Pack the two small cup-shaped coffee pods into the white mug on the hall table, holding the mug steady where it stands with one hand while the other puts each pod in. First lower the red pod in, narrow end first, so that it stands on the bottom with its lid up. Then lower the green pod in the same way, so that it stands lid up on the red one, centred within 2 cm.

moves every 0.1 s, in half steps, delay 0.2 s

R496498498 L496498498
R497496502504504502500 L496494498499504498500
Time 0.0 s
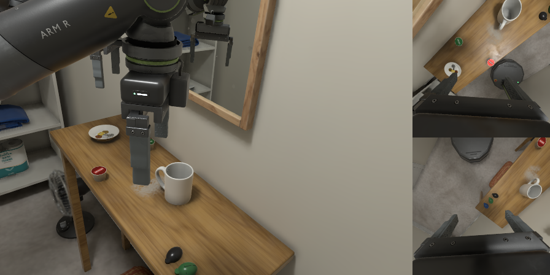C530 R484562338500600500508500600110e421533311 L439573443500600500492500400110e372530470

R495494511507508507500 L497490495499512498495
R497490520513514511500 L495486493496520498500
R496486530516520513500 L496482491494528495491
R495484535519522516500 L495478489494534495500
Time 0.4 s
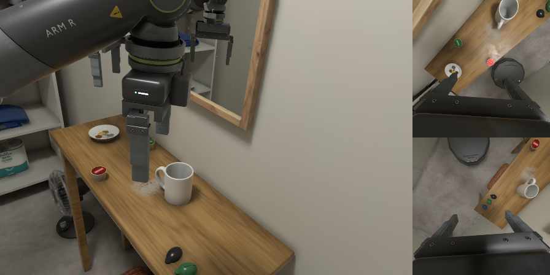C530 R484561340496600504512496599110e422532310 L439572442500600499486499401110e372529471

R497484537521524519497 L492478489492534496488
R497484537521524519500 L492478489492534496500
R497482537521524519500 L495476489494536495496
R497482537523524518500 L495476489494536495500
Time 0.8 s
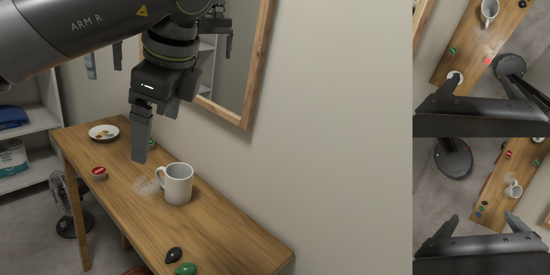C530 R485558349485597520531485594107e427525308 L438568441503600493462494408098e370522474

R497482537522524517500 L492478489492534496497
R497482537520524518500 L490478490491534494500
R498480538521524519500 L491476491491534494496
R497480537521524519500 L493476490494534495500
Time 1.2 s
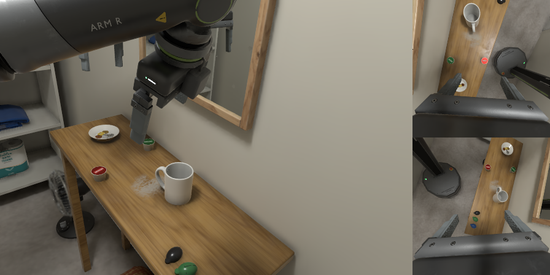C530 R485554359477588540552476582107e431517307 L437563438504599485435491424091e369510478

R498480536522524517500 L492478489494534495496
R498482536522524517500 L492476489492536496500
R498480536521524519497 L492476489492536496497
R498480536521524519500 L490476490494534495500
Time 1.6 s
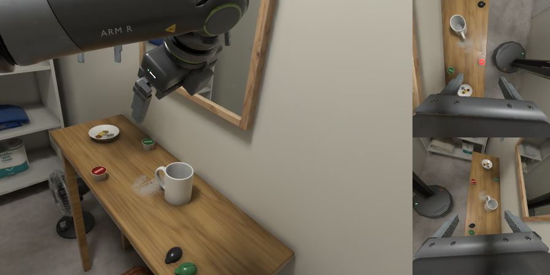C530 R486551368474577558570473566107e432514306 L436558436502598479417490445083e369502479

R498480536520524518500 L490478490494534495496
R497480534522524517500 L490478490491534494500
R497478534523524518500 L491476491492534496497
R498478536521524519500 L489476491494536495500
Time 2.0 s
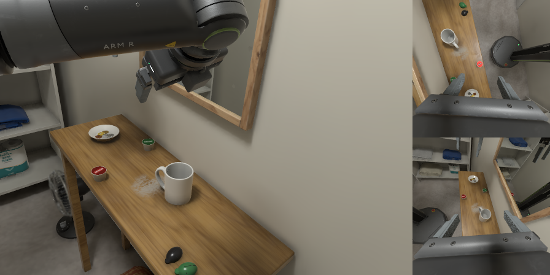C530 R487547375475565572583475550104e432513306 L436554434500596474406491466076e369498480

R500480534520524518500 L489476488494536495496
R500478534520524518500 L489476491492534496500
R500478534521524519497 L489476491492534496497
R500478534523524518500 L489478491494534495500
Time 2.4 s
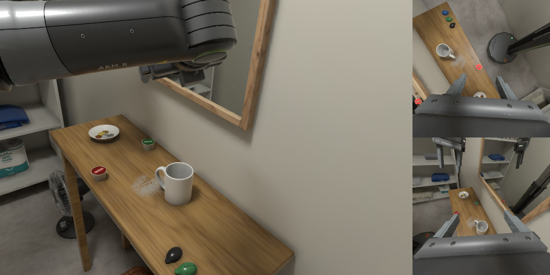C530 R489542385483547587594482528104e430519307 L434549432495595468400493496069e370493480

R500480532522526517500 L489478491494534495497
R501480529519524516496 L490478493492532496500
R501482526516520516500 L490480493492528496500
R499486520514514512500 L491486494495522496500
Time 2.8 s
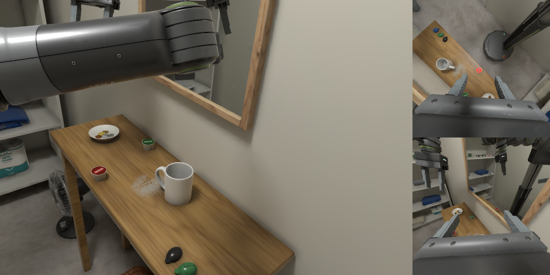C530 R490538392495531595599493508100e426526309 L433544431490593465402497522063e371493479

R498490511510510507500 L492490496498514497500
R498492504505506504500 L495492496499508498500
R496494501503504500500 L495494496500504500500
R494496499 L495496496500502500500
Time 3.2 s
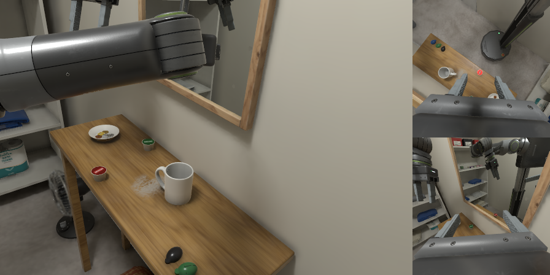C530 R491536396501524597600500499100e424528311 L432542430487592464406500534063e372493479

R493498497501500502500
L494498499
hold
hold
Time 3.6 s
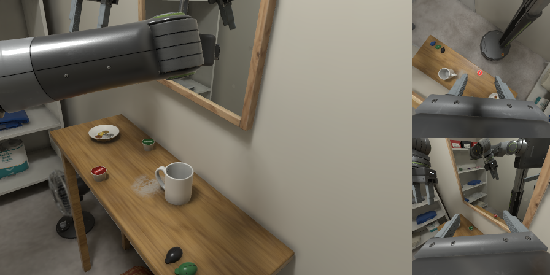C530 R491536397501523597600501498100e424529311 L432542430487592464406500535063e372494479

hold
R495496496
R491494494 L492496499
R490494493 L490496497
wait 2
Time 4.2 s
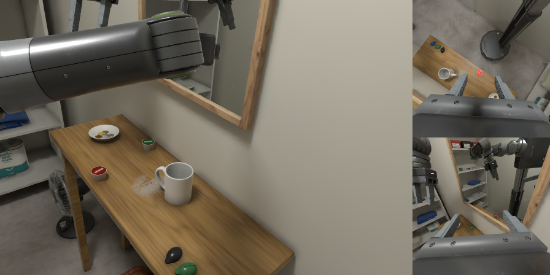C530 R491536396502523597600501498100e423530311 L432542430487592464406500535063e372492479

hold
hold
R493500497 L494500499
R493506497e504500502 L494506499e503522500
R495514496e506508501 L494514499e504530499
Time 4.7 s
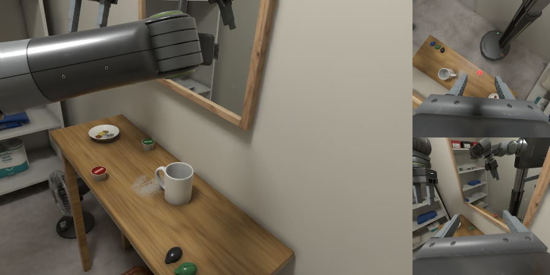C530 R491536396501523597600501498100e423530311 L432542430487592464406500535063e372492479

R495520496e506516501 L496520498e504538499
R495526496e506520501 L496526498e504542499
R496532498e506526501 L496532498e503548500
R496538498e506532501 L494540499e503556500
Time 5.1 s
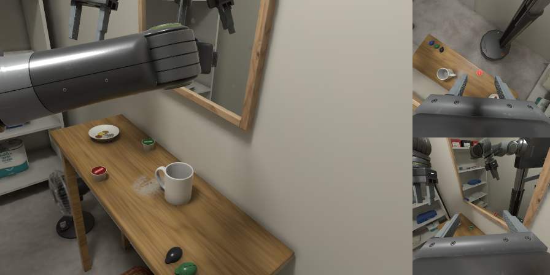C530 R490540396501523597600500498100e423533311 L432546430487592464406500535063e372496479

R495544496e504536499 L494544499e503562500
R495550496e503536500 L494550499e502568499
R495548496e503534500 L494548499e502566499
R495540496e506532501 L496540498e504558499
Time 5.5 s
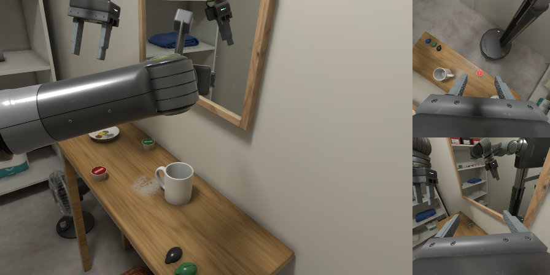C530 R490552396501523597600500498100e423545311 L432558430487592464406500535063e372508479

R495538496e506532501 L496538498e504556499
R495538496e506532501 L496540498e503556498
R495538496e504532502 L494540499e502556499
R496536498e504530502 L494536499e502552499
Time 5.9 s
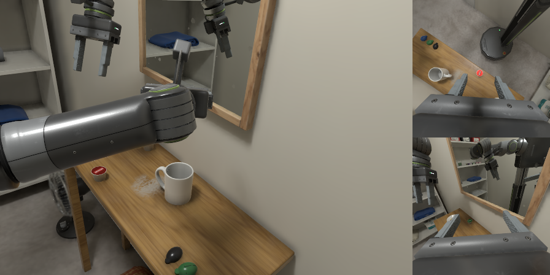C530 R490561396501523597600501498100e423554311 L432567430487592464406500535063e372518479

R496538498e504532502 L494538499e504552499
R495540496e504534502 L497540500e504556499
R495538496e503534500 L497538500e504554499
R495536496e504532502 L496536498e503550500
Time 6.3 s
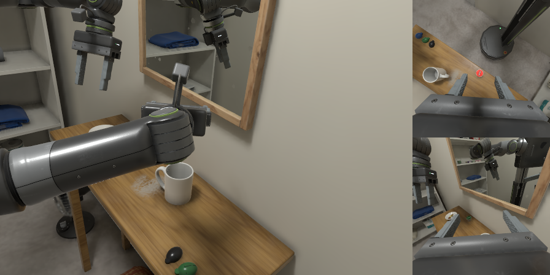C530 R491569396501523597600500498100e423560311 L431575430487592464406500535063e372525479

R496536498e504532502 L494536499e502550499
R496538498e504534502 L494540499e502554499
R495542496e504536502 L496542498e504558499
R495544496e503536500 L496542498e503560498
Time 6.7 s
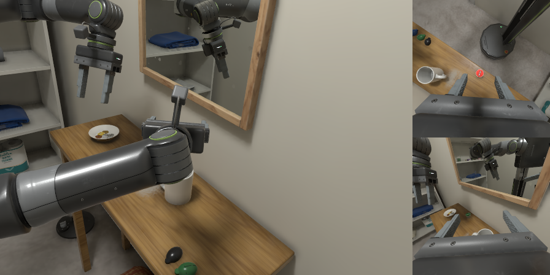C530 R491578396502523597600500498100e423570311 L431584430487592464406500535063e372534479

R496540498e503534500 L496540498e502556499
R496538498e504534502 L497540500e502554499
R495540496e503536500 L496542501e502556499
R495538496e503534500 L494538499e502554499
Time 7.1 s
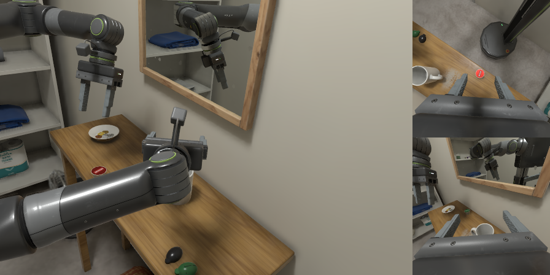C530 R491589396502523597600500498100e423582311 L432595430487592464406500535063e372546479

R496536498e504532502 L496536498e503550500
R496540498e504534502 L496540498e502556499
R496542498e503536500 L496542498e502556499
R496540498e503536500 L497540500e502554499
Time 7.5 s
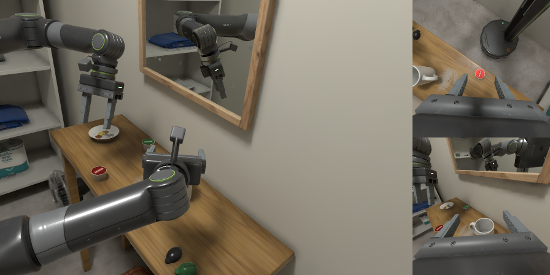C530 R490597396501523597600500498100e423588311 L431603430487592464406500535063e372553479

R495540496e503536500 L496540501e502554499
R495538496e503534500 L494538499e502552499
R496538498e503532500 L496538498e502552499
R496536498e504534502 L496538498e503552500
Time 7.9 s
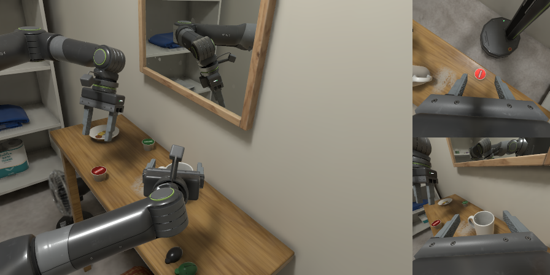C530 R490608396501523597600501498100e423600311 L431614430487592464406500535063e372565479

R496540498e503536500 L497540500e502556499
R496542498e503536500 L497540500e502556499
R496540498e503536500 L497540500e502554499
R496534498e503536500 L496536498e502548499
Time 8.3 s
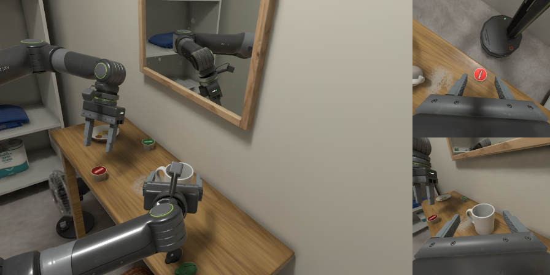C530 R490616396501523597600500498100e423607311 L431622430487592464406500535063e372572479

R496528498e503536500 L494530499e503540500
R495522496e503526500 L494522499e503534500
R495516496e503514500 L497516500e503530500
R496510498e503504500 L497510500
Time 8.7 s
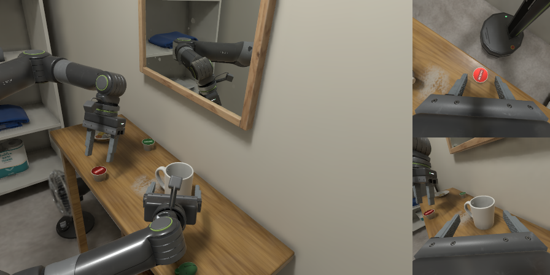C530 R490624396502523597600501498100e423617311 L431630430487592464406500535063e372580479

hold
hold
hold
hold
R498500514499500498497
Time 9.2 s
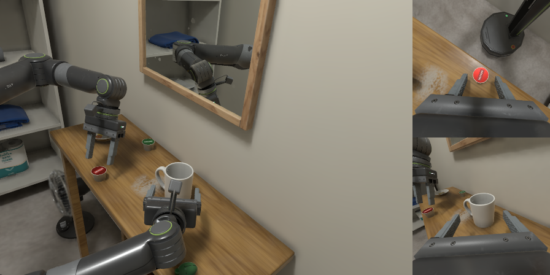C530 R490626396501523597600500498100e423619311 L432632430487592464406500535063e372583479

R499500530 L496500498500500500497
R499498537 L495510496
R499498537 L494522495500498500500
R499500530500502500497 L495526493
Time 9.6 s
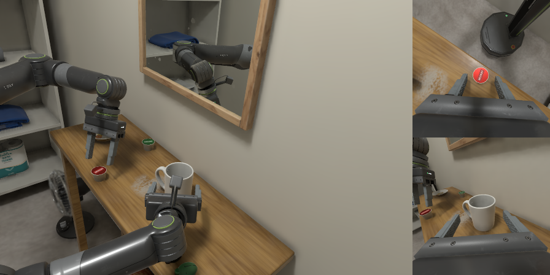C530 R491626401501524597600500499099e424616313 L431632429487592464406500535063e372583479

R497500520 L495522493502500499497
R494498509500500500497 L494520492
R494496502 L494516492500500500497
R493496497502500499497 L495508493
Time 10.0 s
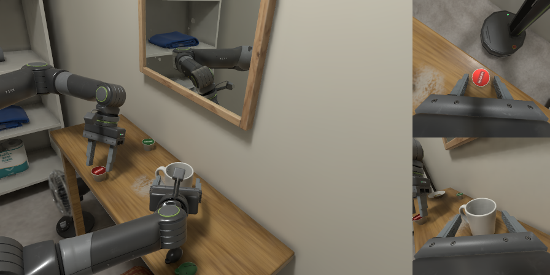C530 R492626407502524597600500498091e427605317 L431638428487592464406500534057e372590479

hold
R494498495500500500497
L497498500500500500497
R492496496500500500497e496504498
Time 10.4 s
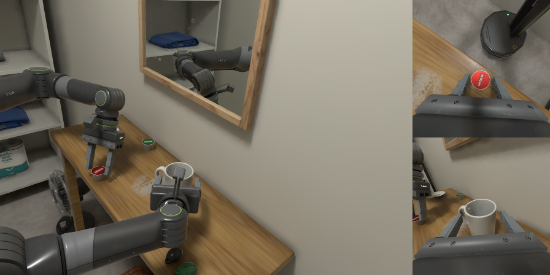C530 R492626408502523597600500498085e428601318 L431640427487592464406500534054e372593479

Re495514496 L497498500500500500497
R492498496500500500497
L497498500502500499497
R492496496500500500497
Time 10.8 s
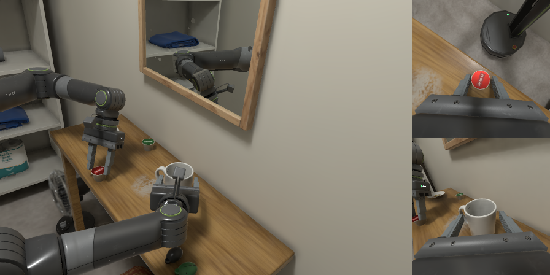C530 R492627408502523597600500498079e428601318 L431640427487592464406500534048e372593479

L496498498500500500497
R493496493499500498497
L499498498500500500497
R494496495500502500497
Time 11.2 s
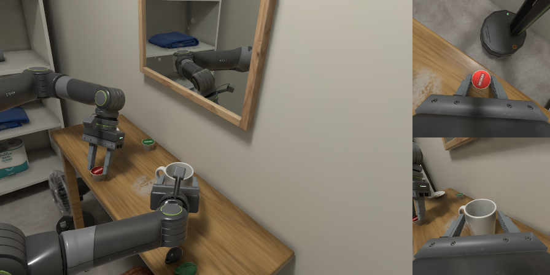C530 R492626408502524597600500498073e428600318 L431640427487592464406500534043e372593479

R492496496 L497498500
R492498496502500499497 L496498501500500500496
L496498501500500500508
R492496496500500500500 L497498500
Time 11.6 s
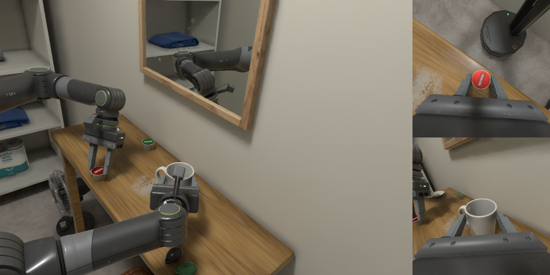C530 R492626408503524597600499498069e427603318 L431640427487592464406500534043e372594479

R492496496500500500497
hold
L496498498
hold
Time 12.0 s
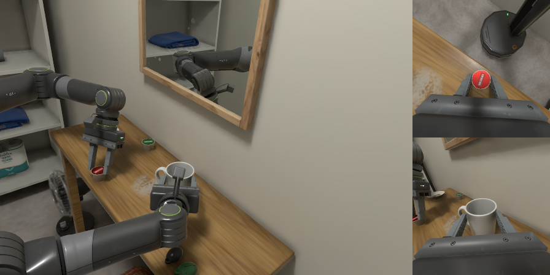C530 R492626408503523597600499498067e427603318 L431640427487592464406500534043e372594479

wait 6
R490496497 L498498501
hold
hold
hold
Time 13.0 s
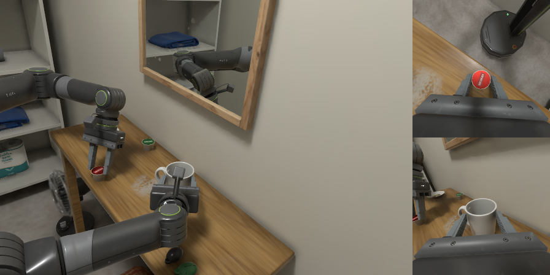C530 R492626408503523597600499498067e427604318 L431640428487592464406500534043e372594479

L508478497
L519458496500496497500
L540450494499484498500
R492498496500500500497 L558448496500472500500
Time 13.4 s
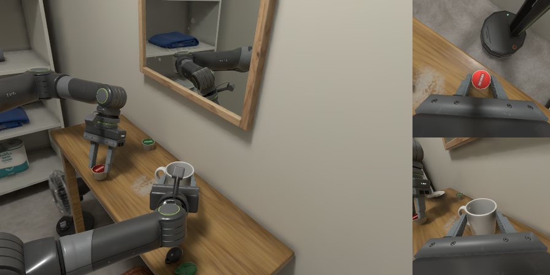C530 R492626408503523597600499498067e427604318 L433637427487592464406500534043e373594478

R492498496500500500496 L571450496498466501500
R492498496500500500508 L575452496497464500500
L577456494499464498500
L577458494499462498500
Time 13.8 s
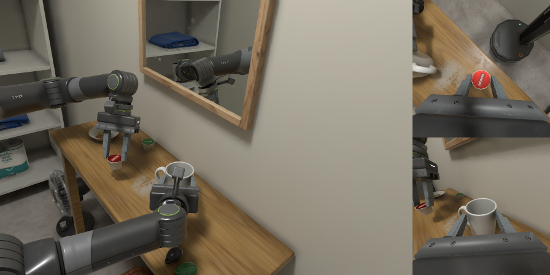C530 R492626408503523597600499497067e427605317 L448625427496592461400500510043e388601473

R492496496500500500497 L578462489500462500500
L577468484500464500500
R492496496 L575474478499464498500
R492496496500500500509 L573480475498464497500
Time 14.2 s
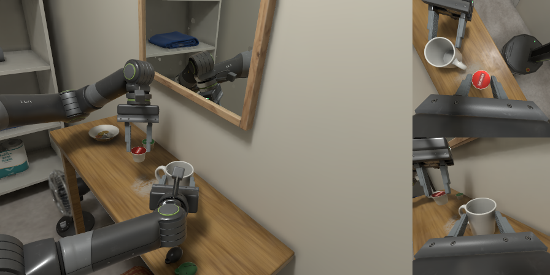C530 R492626408503523597600500498063e427605317 L466617425507592461402500481043e405607464

L571486472498464497500
L553492475496472498500
R492496496 L524496485
hold
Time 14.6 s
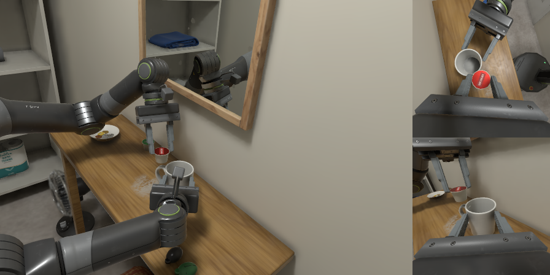C530 R492626408502523597600500498062e427604318 L481614419518591462409500458043e417610454

hold
hold
hold
R494496495500500500520 L511488492499492498500
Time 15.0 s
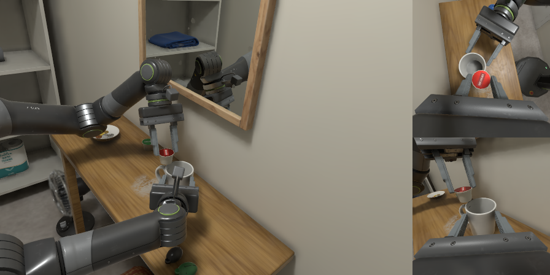C530 R492626408502524597600500498062e427604318 L482614419519590461410500457043e417611454

L524480485496484498500
L532474482496480498500
R492494496502500499500 L533472484498480497500
R492478499507500500500 L525476487498484497500
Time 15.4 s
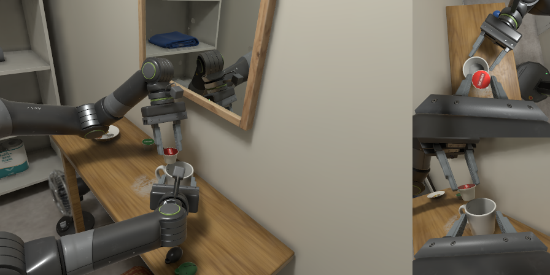C530 R492626408502524597600500498082e427603318 L487611417523589461415500448043e421610450

R491464501513500501500 L513484491499490498500
R490462503513500501500 L505492494499494498500
R491468501509498499500 L502494496499496498500
R492480499507498500500 L500496497
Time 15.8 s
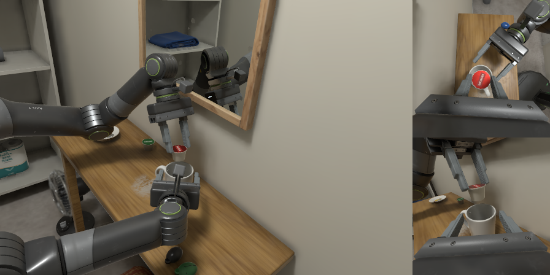C530 R492621409502517599600500498082e427603318 L491607415528589463420500440043e424609447

R492486496
hold
hold
hold
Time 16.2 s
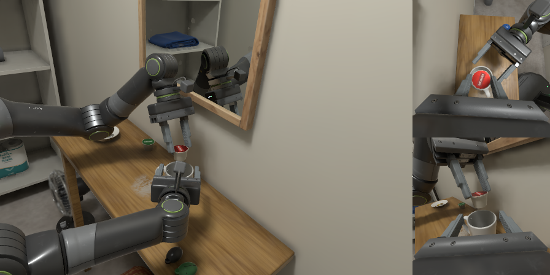C530 R492618410501514599600500499082e428600318 L492607414528588463420500440043e424609447

hold
R491498494
R491506494e500512500 L496508498e504512495
R491520494e500528500 L496522498e504526495
R492530496e500534500 L499532498e504534495
R492526496e500526500 L499528498e504530495
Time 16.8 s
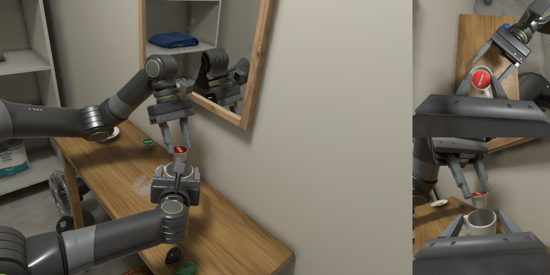C530 R492621410501514599600500499082e428603318 L491610414528588463420500440043e424611447

R492512496e499512498 L498514497
Re498500501 L496500498
hold
hold
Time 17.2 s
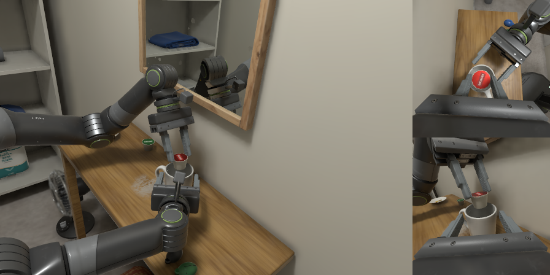C530 R492625410501514599600500499082e428607318 L491614414528588462420500440043e425615447

hold
R491498494500500500497
R490496493
hold
hold
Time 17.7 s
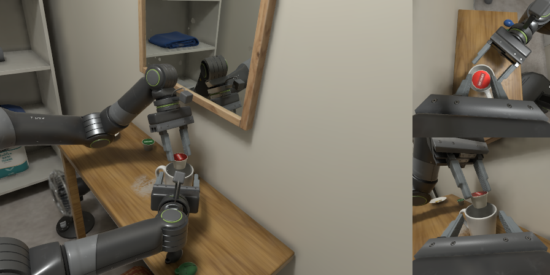C530 R492625410501514599600500499082e427609318 L491614414528588463420500440043e424615447

R492496496500500500497
hold
R491496494500500500497
hold
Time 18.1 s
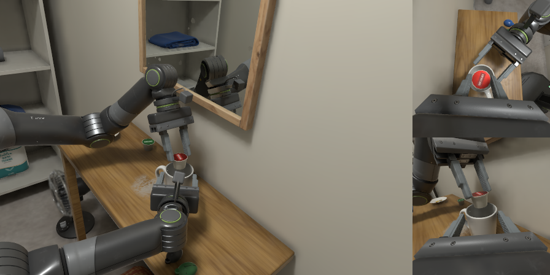C530 R492625410501514599600500499076e427609318 L491614414528588463420500440043e424615447

R491498494502500499497
hold
R490496497500500500497
hold
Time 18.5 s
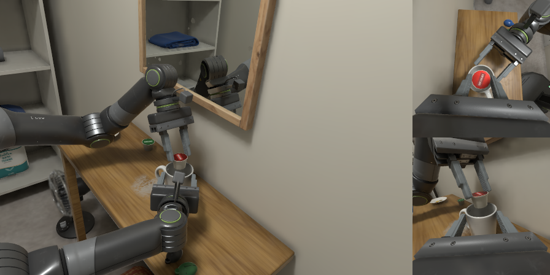C530 R492625409501513599600500499070e427610318 L491614414528588463420500440043e424615447

hold
hold
hold
hold
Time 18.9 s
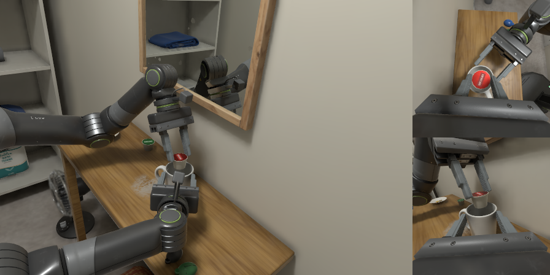C530 R491625410501513599600500499068e427610318 L491614414528588463420500440043e424615447

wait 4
L497518500504500502500
L497536500506500505500
L499538498506500505500
L499532498505500504500
L500526497505500504500
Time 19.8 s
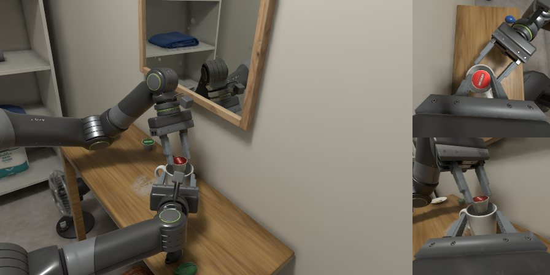C530 R491625410501513599600500499068e427610318 L491619415526590465420500440043e424619446

L499520496
L499512496
L498506497
hold
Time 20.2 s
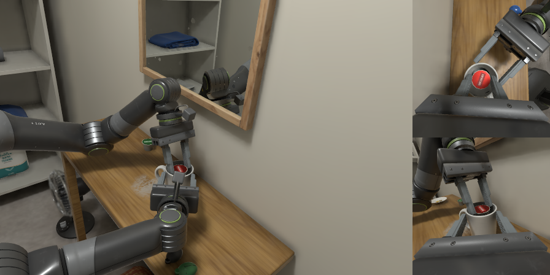C530 R491625410501513599600500499068e427610318 L492624414524591467420500440043e424621444

hold
L497498500
hold
L497498500503500500510
hold
L498496497500500500500
